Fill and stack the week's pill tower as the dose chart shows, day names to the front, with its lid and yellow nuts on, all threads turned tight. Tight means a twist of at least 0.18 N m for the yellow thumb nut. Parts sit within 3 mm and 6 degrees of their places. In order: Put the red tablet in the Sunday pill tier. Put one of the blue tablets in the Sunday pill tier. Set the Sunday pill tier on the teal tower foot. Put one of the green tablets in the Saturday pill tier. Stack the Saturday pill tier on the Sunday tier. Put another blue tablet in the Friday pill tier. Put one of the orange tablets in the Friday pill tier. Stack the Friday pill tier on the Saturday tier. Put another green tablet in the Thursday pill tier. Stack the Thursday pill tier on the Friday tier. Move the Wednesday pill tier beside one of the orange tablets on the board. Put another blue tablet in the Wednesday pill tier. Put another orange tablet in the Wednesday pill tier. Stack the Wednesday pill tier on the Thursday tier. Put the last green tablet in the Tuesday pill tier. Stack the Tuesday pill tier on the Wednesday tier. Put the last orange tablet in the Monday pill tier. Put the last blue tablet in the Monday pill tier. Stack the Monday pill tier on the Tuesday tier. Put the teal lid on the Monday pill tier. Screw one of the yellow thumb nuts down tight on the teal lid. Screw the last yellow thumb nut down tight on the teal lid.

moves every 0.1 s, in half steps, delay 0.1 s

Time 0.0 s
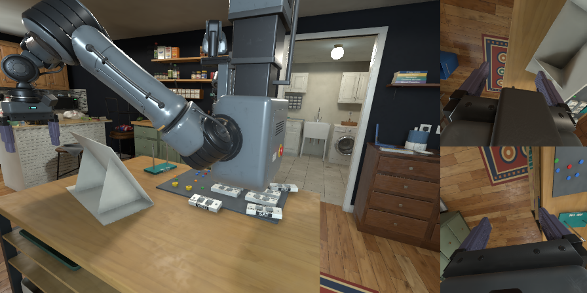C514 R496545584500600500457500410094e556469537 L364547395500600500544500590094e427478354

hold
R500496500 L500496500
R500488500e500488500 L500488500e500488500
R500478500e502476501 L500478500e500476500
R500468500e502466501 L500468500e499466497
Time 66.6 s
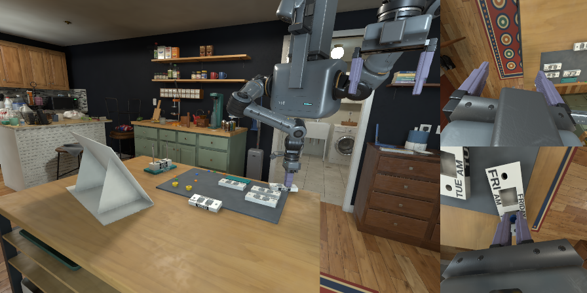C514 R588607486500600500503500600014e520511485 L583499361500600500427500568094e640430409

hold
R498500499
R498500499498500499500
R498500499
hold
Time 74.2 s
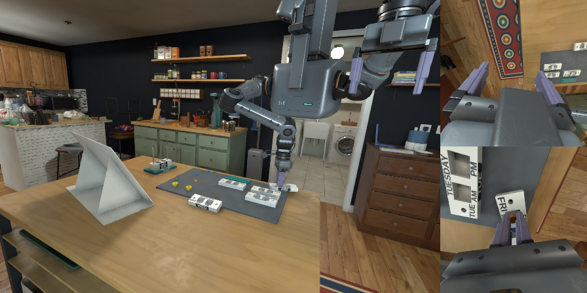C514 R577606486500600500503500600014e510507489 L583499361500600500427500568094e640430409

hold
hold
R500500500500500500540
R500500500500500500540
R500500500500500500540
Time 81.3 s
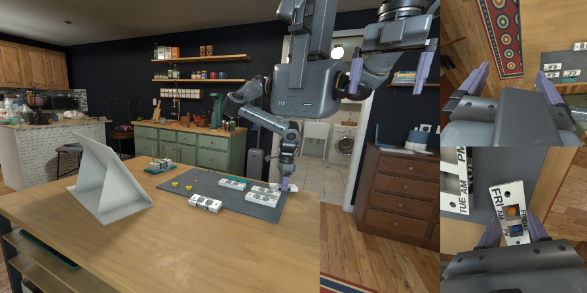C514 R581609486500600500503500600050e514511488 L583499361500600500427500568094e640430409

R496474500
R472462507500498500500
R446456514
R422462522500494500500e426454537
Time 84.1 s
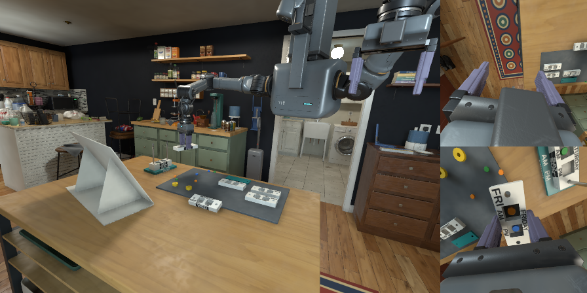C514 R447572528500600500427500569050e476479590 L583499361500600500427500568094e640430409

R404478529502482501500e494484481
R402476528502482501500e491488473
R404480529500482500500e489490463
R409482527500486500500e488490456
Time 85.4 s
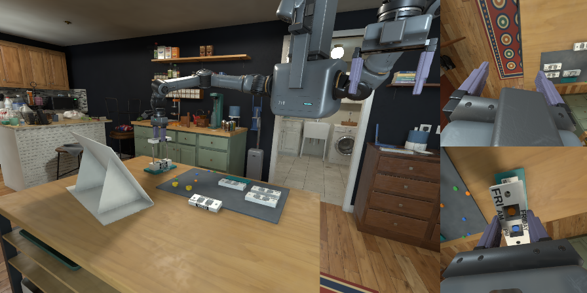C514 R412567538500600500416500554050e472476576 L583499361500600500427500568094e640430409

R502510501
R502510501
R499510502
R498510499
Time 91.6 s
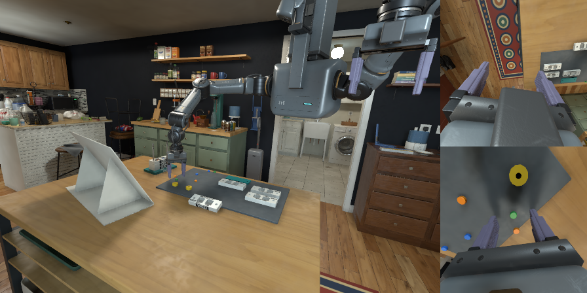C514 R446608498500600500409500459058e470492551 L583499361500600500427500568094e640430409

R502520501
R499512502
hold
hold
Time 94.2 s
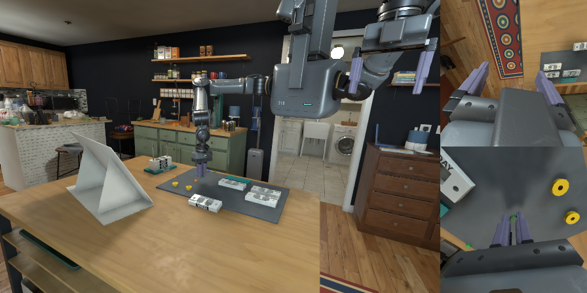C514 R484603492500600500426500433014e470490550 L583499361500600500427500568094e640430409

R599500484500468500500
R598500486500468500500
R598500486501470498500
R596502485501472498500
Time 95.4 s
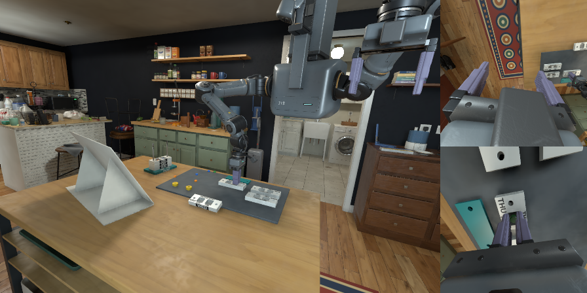C514 R523607486500600500457500410014e477498527 L583499361500600500427500568094e640430409

R499500502
R499500502500500500540
R500500500500500500540
R500500500500500500540
R500500500500500500540
R500500500500500500533
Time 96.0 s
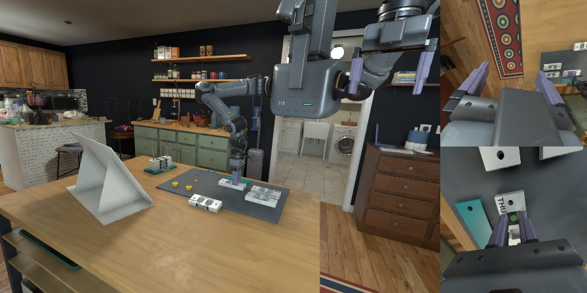C514 R523607486500600500457500410038e476498528 L583499361500600500427500568094e640430409

hold
hold
hold
hold
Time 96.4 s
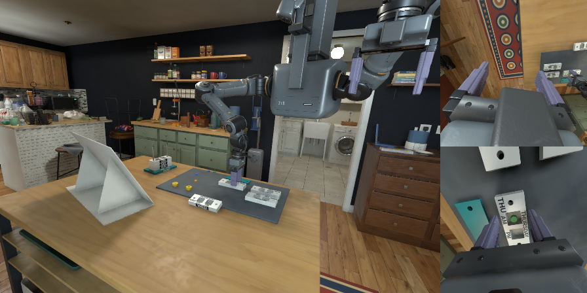C514 R523607486500600500457500410064e476498528 L583499361500600500427500568094e640430409

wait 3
R500498500500500500460
R500496500500500500460
R500496500498500499460
R500496500497500496500
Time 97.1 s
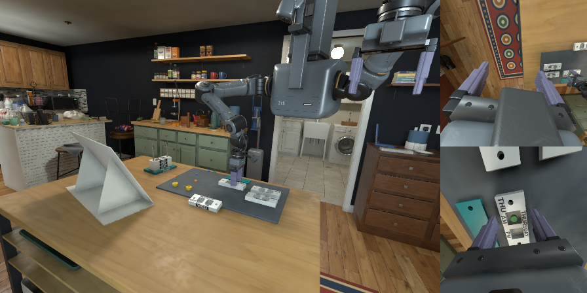C514 R523606486501600499457500410064e476497528 L583499361500600500427500568094e640430409

R503496499495500491500
R504496497493500483460
R504498500491500478460
R504498500490500475500
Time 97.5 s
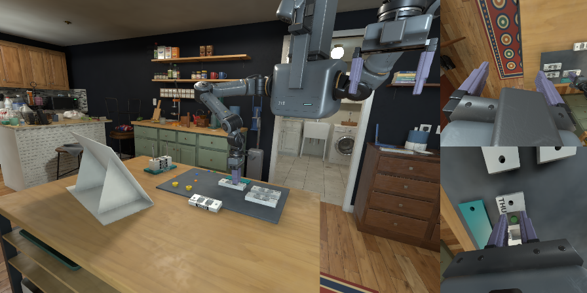C514 R524605485512599494457500410020e473497537 L583499361500600500427500568094e640430409

R505496498488500474500
R504496497488500474500e489498555
R501498498487500476500
R501498498488500479500
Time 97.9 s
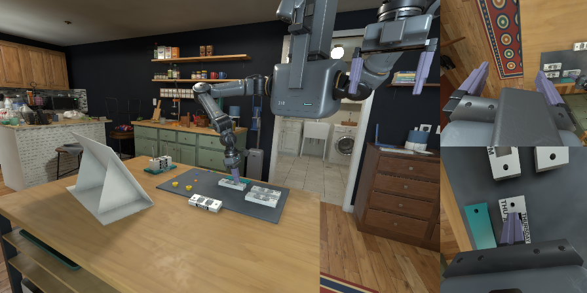C514 R524605485530594485457500410000e471498549 L583499361500600500427500568094e640430409

R499500502494500486500
R499500502495500491500
R500506500498500495500
R500514500
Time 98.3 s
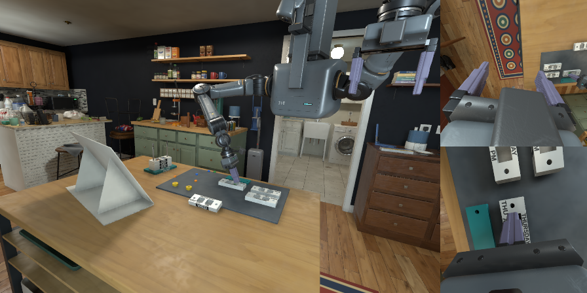C514 R524605485538591482457500410000e471499553 L583499361500600500427500568094e640430409

R501514498
R500512500
R503506499
R506504496
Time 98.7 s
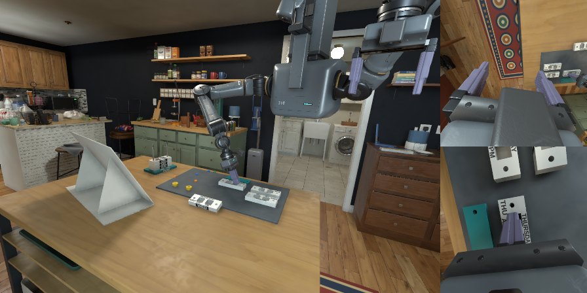C514 R524607485538591482457500410000e471500552 L583499361500600500427500568094e640430409

R509504495
R509504495
hold
hold
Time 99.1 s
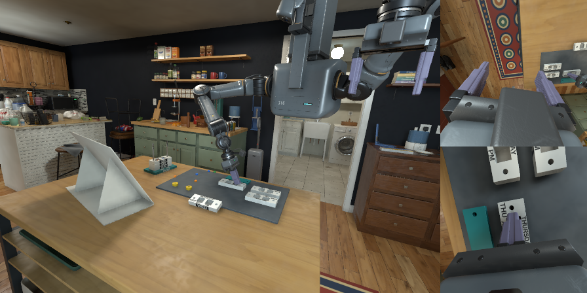C514 R525607484538591482457500410000e472501551 L583499361500600500427500568094e640430409

R503498499
R503492499
R502486501
R499486502
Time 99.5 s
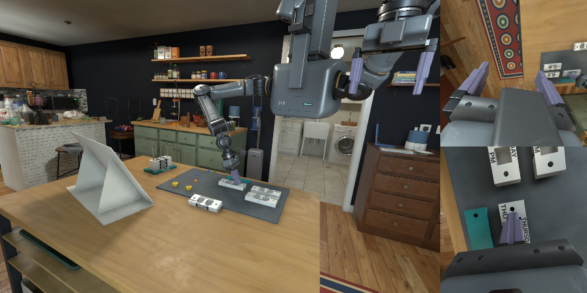C514 R526605484538591482457500410000e471500552 L583499361500600500427500568094e640430409

R500492500
hold
hold
hold
R496500503501500503540
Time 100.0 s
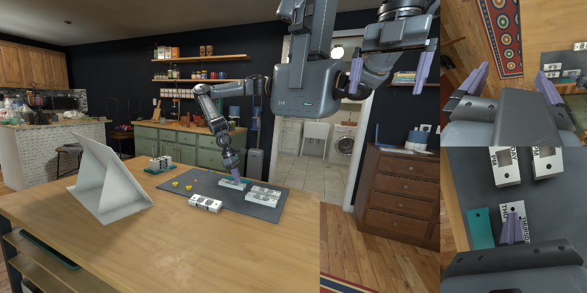C514 R526604484538591482457500410000e471499552 L583499361500600500427500568094e640430409

R494502504502500505540
R491502505505500512540
R489502504509500518540
R489502504511500523540
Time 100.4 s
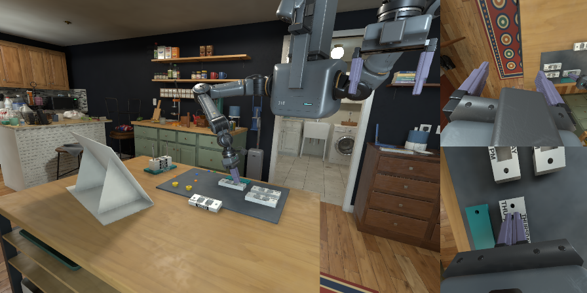C514 R524605485530594486457500410018e471498549 L583499361500600500427500568094e640430409

R488504505510500525540
R488504507512500526532
R488502507512500526500
R489500504511500523500
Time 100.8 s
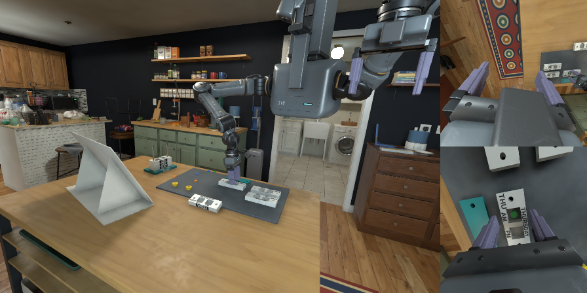C514 R521605486511599494457500410064e473497538 L583499361500600500427500568094e640430409

R488500505510500520500
R489500504506500514500
R492502503503500508500
R496510503503500504500
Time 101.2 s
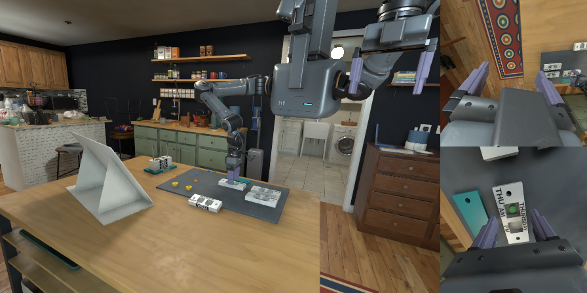C514 R519606487500600499457500410064e475496532 L583499361500600500427500568094e640430409

R499518502
R500520500
R500516500
hold
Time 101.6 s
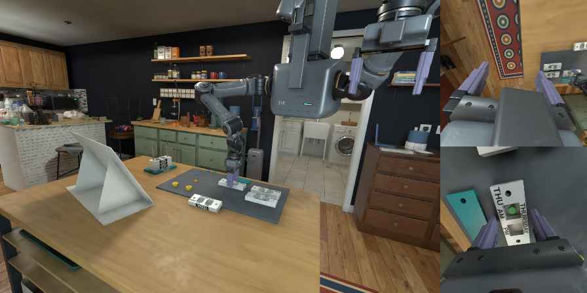C514 R519609488500600500457500410064e476499531 L583499361500600500427500568094e640430409

hold
hold
R500500500500500500476
hold
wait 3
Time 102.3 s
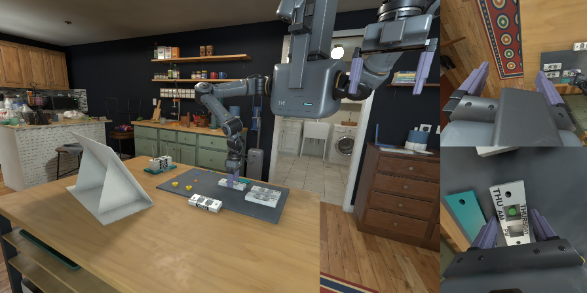C514 R519610488500600500457500410063e476499531 L583499361500600500427500568094e640430409

hold
hold
hold
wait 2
R500488500
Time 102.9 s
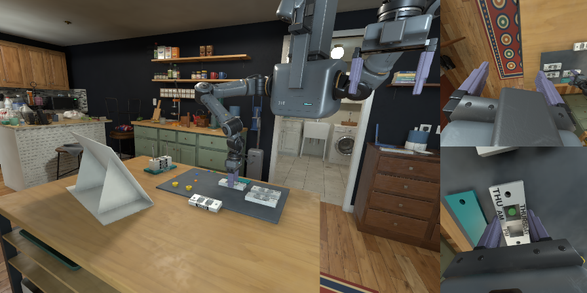C514 R519610488500600500457500410050e476499531 L583499361500600500427500568094e640430409

R497472501
R475458510500504500500e486462524
R451452523500508500500
R428456534500516500500
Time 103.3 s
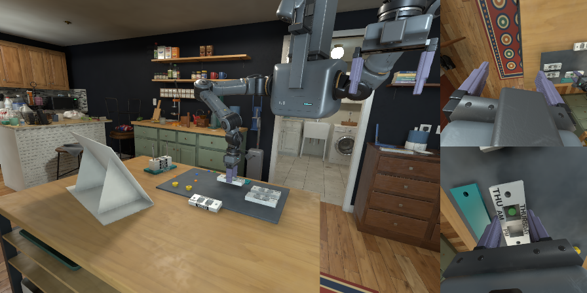C514 R514601490500600500454500411050e473492537 L583499361500600500427500568094e640430409

R416464539500526500500
R413466542500538500500
R411466541500546500500
R408468542500546500500
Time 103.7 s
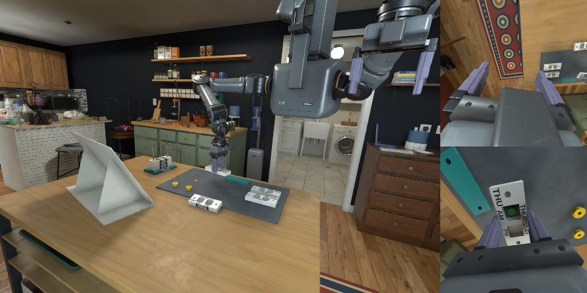C514 R495593499500600500432500427050e470486557 L583499361500600500427500568094e640430409

R408470542502546501500
R411470541502548501500
R409468540500548500500e509484564
R408468542499548502500e510486556
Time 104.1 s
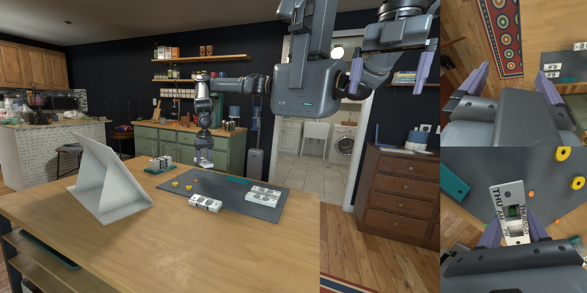C514 R475587509500600500410500456050e471483574 L583499361500600500427500568094e640430409

R410468543500546500500e511488545
R409468540500546500500
R408468542502548501500
R410468543502548501500
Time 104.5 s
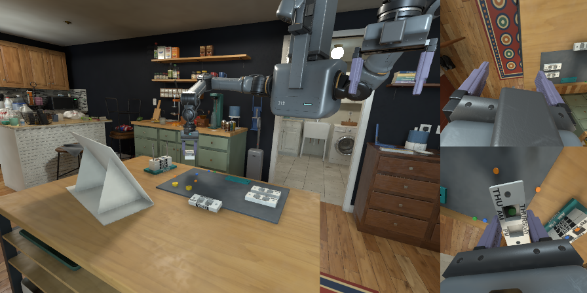C514 R455579518500600500400500491050e473481583 L583499361500600500427500568094e640430409

R410468543499546502500
R409468540499546502500
R409468540502548501500
R409468540502546501500
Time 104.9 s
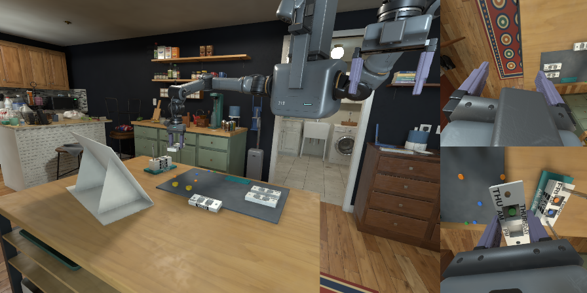C514 R435572528500600500404500528050e474480585 L583499361500600500427500568094e640430409

R411468541500542500500
R416472539500534500500e493484472
R425478535502524501500e492488467
R447492523501514503500e493498472
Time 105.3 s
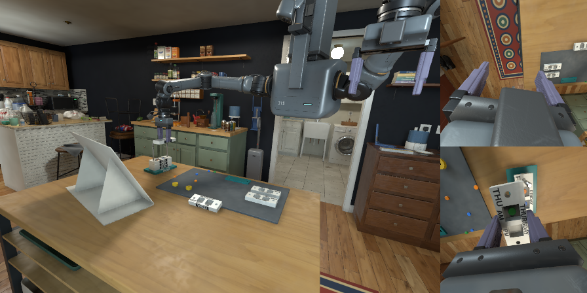C514 R416566537501600500415501552050e472478579 L583499361500600500427500568094e640430409

R473506514
R490506506
hold
hold
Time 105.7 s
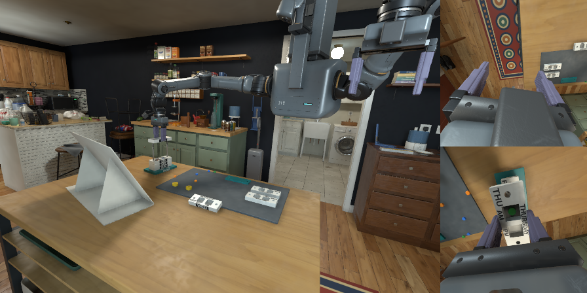C514 R413567539500600500416500554050e472478577 L583499361500600500427500568094e640430409

R500502500
R498506499
R499508497
R501510498
R500510500
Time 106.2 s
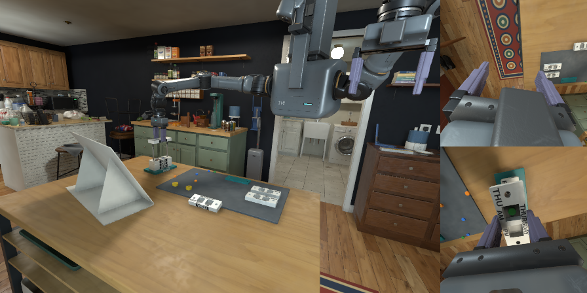C514 R412568538500600500416500554050e472479576 L583499361500600500427500568094e640430409

R499510502
R499510502
R500512500
R500512500
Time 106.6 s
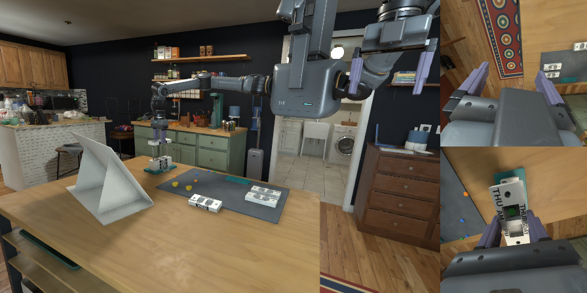C514 R412571539500600500416500554050e472480576 L583499361500600500427500568094e640430409

R500510500
R500510500
R500510500
R500508500
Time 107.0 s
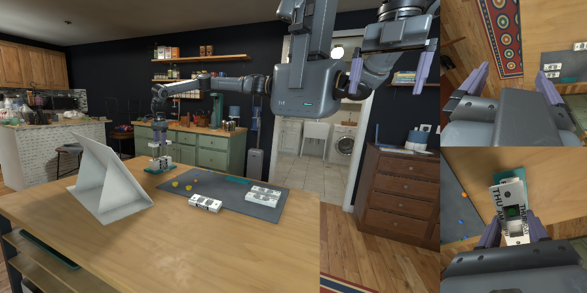C514 R412574539500600500416500554050e472481576 L583499361500600500427500568094e640430409

R500506500
hold
hold
R498498499
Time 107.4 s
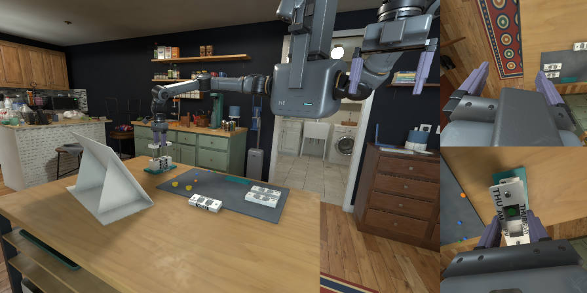C514 R412575539500600500416500554050e472481576 L583499361500600500427500568094e640430409

hold
R500500500
R500506500
R500516500
R500532500
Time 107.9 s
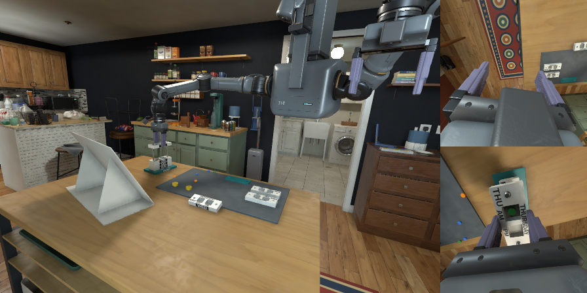C514 R412576539500600500416500554050e471482575 L583499361500600500427500568094e640430409

R500548500
R500556500
R500556500
R500546500
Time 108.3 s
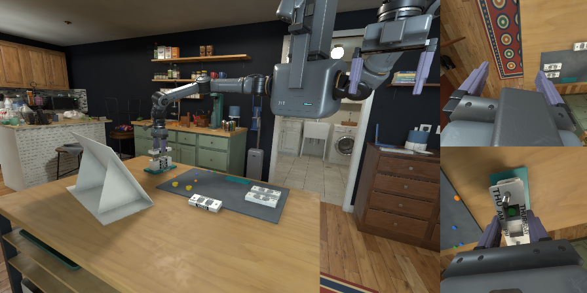C514 R412587539500600500416500554050e471487572 L583499361500600500427500568094e640430409

R500532500
R498520499
R497514501
R500506500
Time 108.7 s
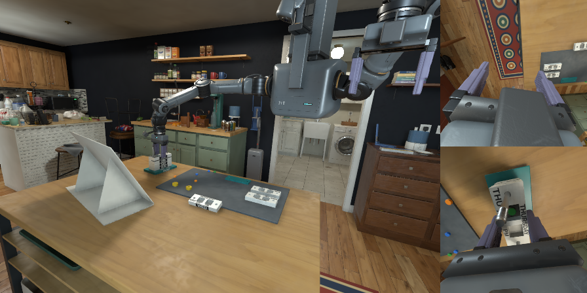C514 R412593539500600500416500554050e471490570 L583499361500600500427500568094e640430409

hold
hold
R500500500500500500512
hold
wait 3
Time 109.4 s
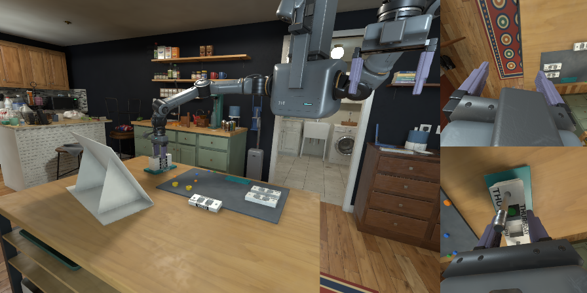C514 R412594539500600500416500554055e471490570 L583499361500600500427500568094e640430409

hold
hold
hold
R500488500
R500472500
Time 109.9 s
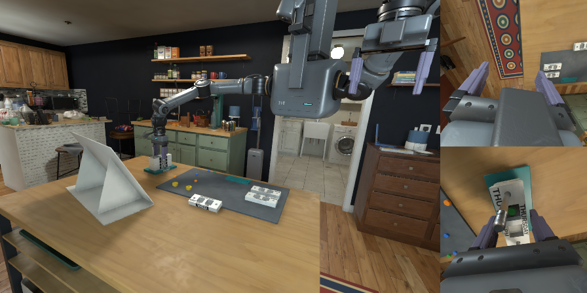C514 R412593539500600500416500554062e471490570 L583499361500600500427500568094e640430409

R500446500
R503428499
R509418486
R523424471500502500500
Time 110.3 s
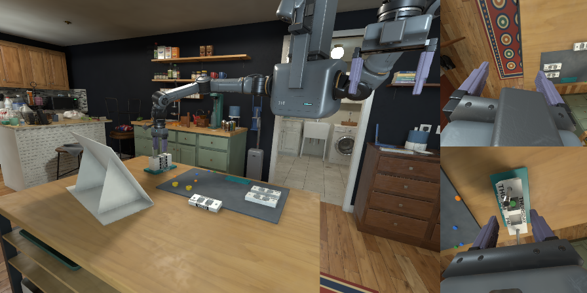C514 R413578537500600500416500554062e471483575 L583499361500600500427500568094e640430409

R540456446502508501500
R554494431502516501500e498488486
R559516420502526501500 Le500500500
R558524422503532504500e494506466
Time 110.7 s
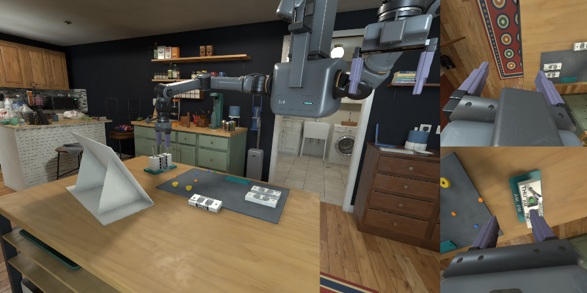C514 R423574523498600501423498564062e471481573 L583499361500600500427500568094e640429409

R562528423505536504500
R557524419503538504500
R559530424504538502500
R559526424505540503500
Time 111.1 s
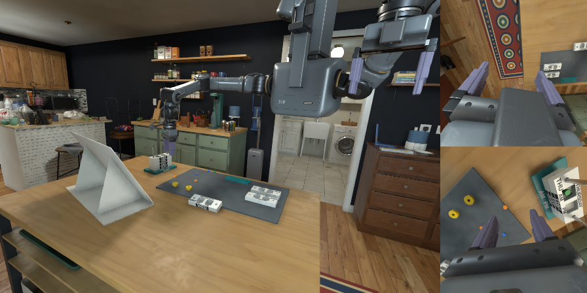C514 R437580506497600505444494583062e470484562 L583499361500600500427500568094e640429408

R560524422505540503500e502504423
R560526422504538502500e505502420
R559524424504538502500e509510418
R560526422505538503500e516508408
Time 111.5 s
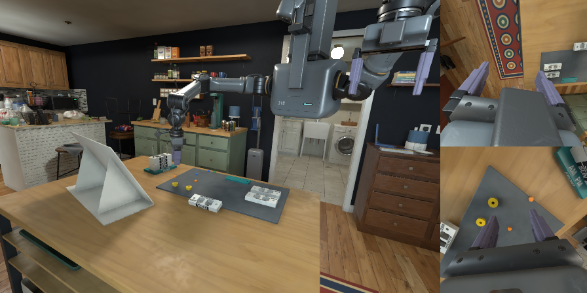C514 R450585488497599510471490595062e471486545 L583499361500600500427500568094e640430409

R560526422506538501500e523514407
R560524422504540500500e529516409
R560524422504540500500e537512407
R560526422504538500500
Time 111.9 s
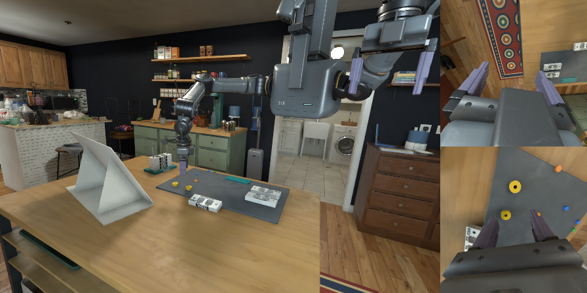C514 R463591471501599515500485599062e477488524 L583499361500600500427500568094e640430409

R562526423504538500500
R561526425507538499500e563528411
R561526421505536498500e574528407
R558524422504532500500
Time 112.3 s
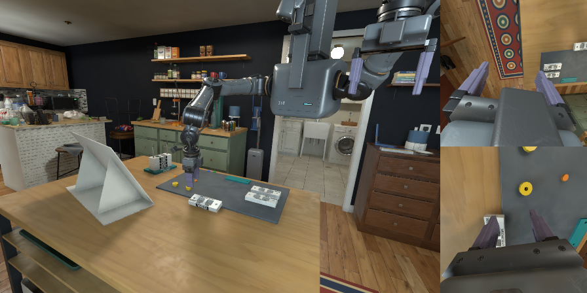C514 R476597453506598518529481594062e491495503 L583499361500600500427500568094e640430409

R556528431503526499500
R549530441503518499500e606546429
R528526460502510501500e585534453
R513518477e549524477
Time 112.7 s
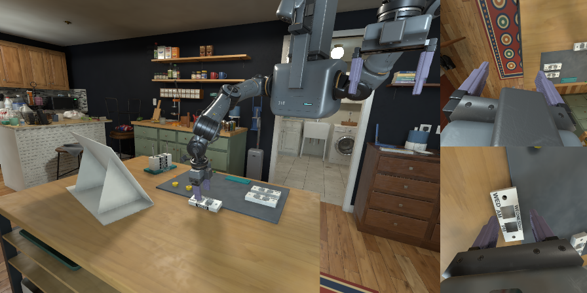C514 R487603440510598519542478588062e511505488 L583499361500600500427500568094e640430409

R499510493e521512494
Re505502498
Re499500502
Re498500504
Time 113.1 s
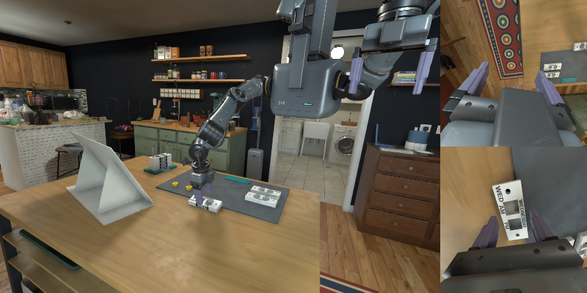C514 R487604440509598519542478588062e514506487 L583499361500600500427500568094e640430409

Re499500502
R500500500e501500503
Re501500503
hold
R500504500
